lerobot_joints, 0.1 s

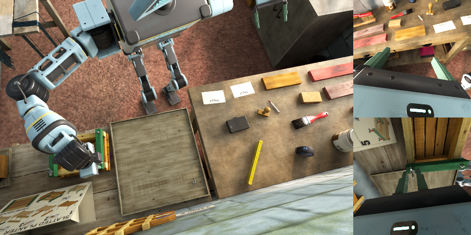R joints 125 69 -83 91 -89 98 122, 521 -462 136, 0 1 -100, -99 17 0, 22. L joints -6 29 91 137 97 -88 133, 255 520 183, 81 -11 -58, -39 -84 -39, 110. Torso joints 314. Base. Camera 730 -250 964, -28 17 -94, 44 90 3
{"right_j1.pos": 124.9, "right_j2.pos": 68.8, "right_j3.pos": -83.2, "right_j4.pos": 90.9, "right_j5.pos": -88.7, "right_j6.pos": 98.1, "right_j7.pos": 122.1, "right_grip.pos": 20, "left_j1.pos": -6.1, "left_j2.pos": 28.8, "left_j3.pos": 90.5, "left_j4.pos": 137.0, "left_j5.pos": 97.4, "left_j6.pos": -88.1, "left_j7.pos": 132.9, "left_grip.pos": 100, "t1.pos": 313.8, "forward.pos": 0.0, "left.pos": 0.0, "turn_left.pos": 0.0}

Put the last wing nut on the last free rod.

{"right_j1.pos": 126.4, "right_j2.pos": 67.3, "right_j3.pos": -82.8, "right_j4.pos": 90.6, "right_j5.pos": -89.3, "right_j6.pos": 100.7, "right_j7.pos": 121.6, "right_grip.pos": 25, "left_j1.pos": -6.1, "left_j2.pos": 28.8, "left_j3.pos": 90.5, "left_j4.pos": 137.0, "left_j5.pos": 97.4, "left_j6.pos": -88.1, "left_j7.pos": 132.9, "left_grip.pos": 100, "t1.pos": 313.8, "forward.pos": -0.2, "left.pos": -0.1, "turn_left.pos": 0.0}
